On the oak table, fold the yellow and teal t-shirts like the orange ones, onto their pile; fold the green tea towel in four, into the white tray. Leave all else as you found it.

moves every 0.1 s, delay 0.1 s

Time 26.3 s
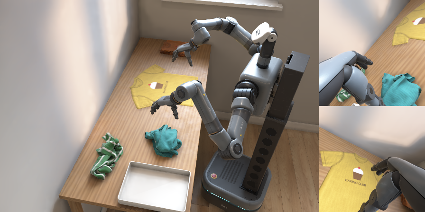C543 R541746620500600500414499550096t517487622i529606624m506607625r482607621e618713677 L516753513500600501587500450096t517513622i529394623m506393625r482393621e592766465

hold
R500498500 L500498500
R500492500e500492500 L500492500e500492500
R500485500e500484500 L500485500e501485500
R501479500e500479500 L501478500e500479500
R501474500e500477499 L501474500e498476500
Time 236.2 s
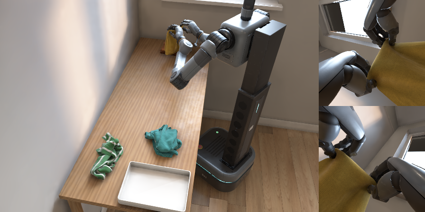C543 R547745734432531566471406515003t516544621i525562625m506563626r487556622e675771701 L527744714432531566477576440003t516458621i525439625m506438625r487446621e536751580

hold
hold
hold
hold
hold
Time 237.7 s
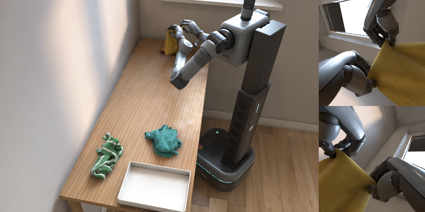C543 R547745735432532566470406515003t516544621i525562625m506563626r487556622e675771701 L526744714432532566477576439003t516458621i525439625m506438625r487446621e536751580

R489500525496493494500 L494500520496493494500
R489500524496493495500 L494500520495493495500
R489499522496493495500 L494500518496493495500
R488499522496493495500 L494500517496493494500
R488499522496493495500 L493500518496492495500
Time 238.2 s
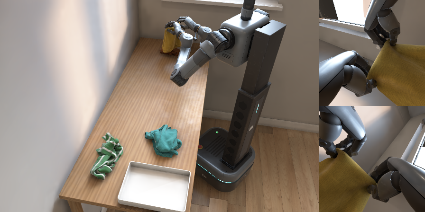C543 R540746748427545552458411517003t516543621i525562625m506563626r487556622e670768709 L522744725428545552495573431003t516458621i525439625m506438625r487446621e537757597

R487501522496493495500 L493500519496493495500e500500530
R487501522497493496500 L494501519497493496500
R487501522498493497500 L493501518499493498500
R487501521499493498500 L493501517499493498500
R487501521500494499500 L492501517499493498500
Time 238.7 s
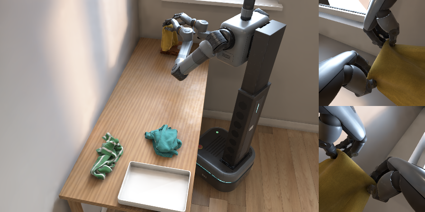C543 R533746759425552541450415516003t516543621i525562625m506563626r487556622e667762720 L518745734425551541508570429003t516458621i525439625m506438625r487446621e538757609

R487501521500494499500 L492501517500493498500
R487502521499493498500 L492502517500494498500
R486502521499493498500 L492502518499494498500
R486502521499494498500 L492502518499493499500
R485503520499493498500 L491502517499493499500
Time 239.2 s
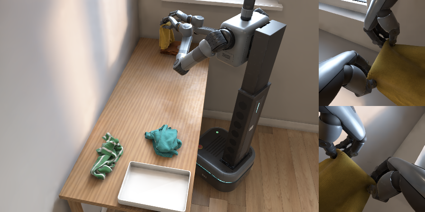C543 R524748771422555530445417509003t516543621i525562625m506563626r487555622e656757727 L513746744422555530521568430003t516458621i525440624m506438625r487446621e543756626

R485503520499493499500 L491503517499493498500
R485503520499494499500 L491503517500493498500e504489524
R486503518500494498500 L492503516500494499500e499486522
R492501512 L495502510e498490513
R497500504 L499500503500499499500
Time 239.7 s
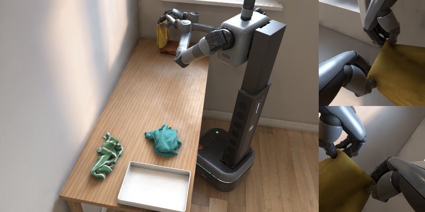C543 R517749780421557521442419504003t517543621i525562625m506563626r487555622e646752730 L509748752420557520530567432003t516458621i525440624m506438625r487446621e544751636

R500499499500500500500 L501499499
hold
hold
hold
L499501500
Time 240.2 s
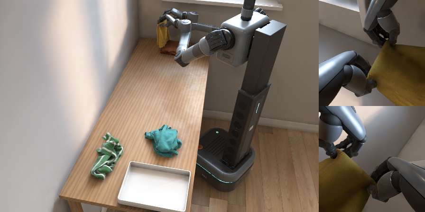C543 R517749780421557520442419504003t517543621i525562625m506563626r487555622e645751730 L509748753421557520531566432003t516458621i525440624m506438625r487446621e544750637

R500500500
R500500499
hold
L500500500
hold
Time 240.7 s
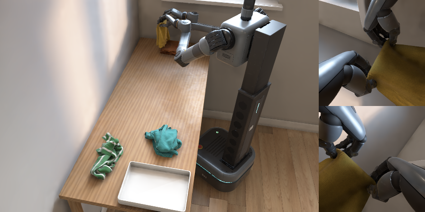C543 R517750780421557520442419504003t517543621i525562625m506563626r487555622e645751730 L509748752421557520531567432003t516458621i525440624m506438625r487446621e544750637

hold
hold
hold
hold
hold
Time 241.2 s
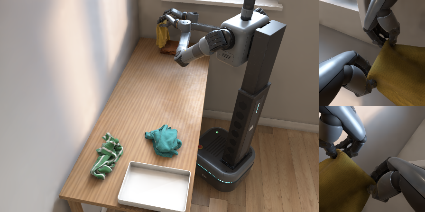C543 R517750780421557520442419504003t517543621i525562625m506563626r487555622e645751730 L509748752421557520531566432003t516458621i525440624m506438625r487446621e544750637

hold
hold
hold
hold
hold
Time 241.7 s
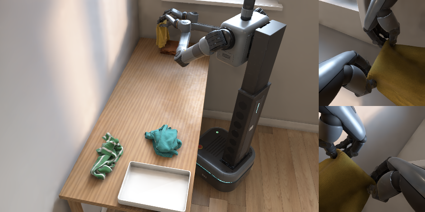C543 R517750780421557520442419504003t517543621i525562625m506563626r487555622e645751730 L509748753421557520531566432003t516458621i525440624m506438625r487446621e544750637

hold
hold
hold
R493502502500493500500 L500502500499494500500
R487505504500488500500 L501505501499488500500
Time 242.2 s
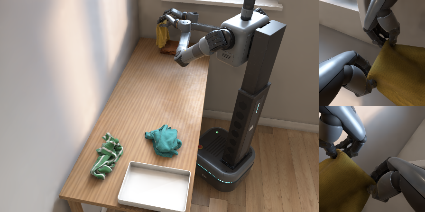C543 R516750780420557519442419503003t517543621i525562625m506563626r487555622e645751730 L509748752420557519531566432003t516458621i525440624m506438625r487446621e544750637

R491507504500490500500 L503507501500489500500
R500508502500494500500 L505508500500494500500
R509507498 L509508497
R514508495500500500500 L513508495
R517509495500502500500 L515509495500501500500
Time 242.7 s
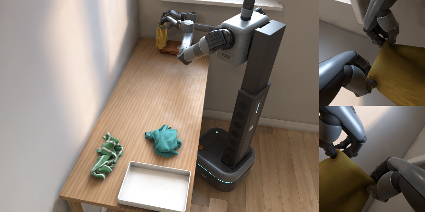C543 R515754780418557509442418495003t517543621i525562625m506563626r487555621e639748731 L511753752419558509540566436003t516458621i525440624m506438625r487446621e549750643

R517510496500502500500e516514492 L515509497500502500500
R516510497500502499500 L513510498500502500500
R514510496499502499500 L511510497500502499500
R514509496499502499500 L512509496500502499500
R514508496500502500500 L512509496500502499500
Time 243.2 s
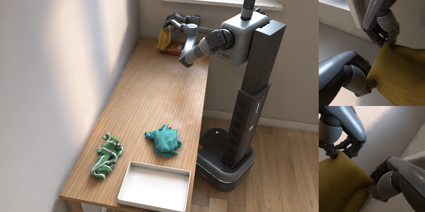C543 R525760778420558512441419499003t517543621i525562625m506563626r487555621e650755727 L519758750420558512538566435003t516458621i525440624m506438625r487446621e552754640

R514509496500502500500 L512509496500502499500
R514510496500502499500 L512509497499502499500
R514510496 L512510497499502499500
R513510496500501499500 L512510497500502499500
R513510497500502499500 L512510496500502499500
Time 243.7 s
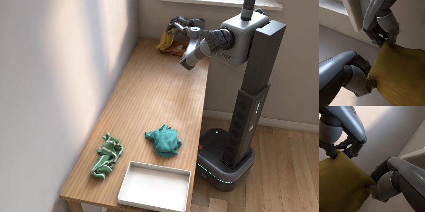C543 R532764776421559514440420500003t517543621i525562625m506563626r487555621e656759725 L525763749421559514537565433003t516458621i525440624m506438625r487446621e553756637

R514510497500502499500 L511510496500502499500
R513510496500501499500 L511510497
R513510496499501499500 L511511497499501499500
R513511497499502499500 L511511497499502499500
R513511497500502498500 L512511497500502498500
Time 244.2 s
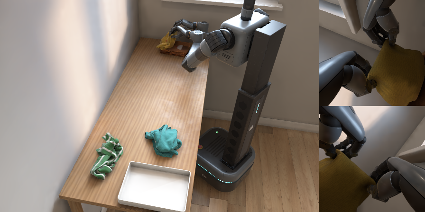C543 R539770775422561516439421503003t517543621i525562625m506563626r487555621e663762721 L532769747422561516536564432003t516458621i525440624m506438625r487446621e555759635

R512511497500501498500 L512511497500501498500e502502497
R512510496499501498500 L512511497499501498500
R512511497499501498500 L510511497499501498500
R512512497499500497500 L511512497499501497500
R512511497500500497500 L512511497500501497500
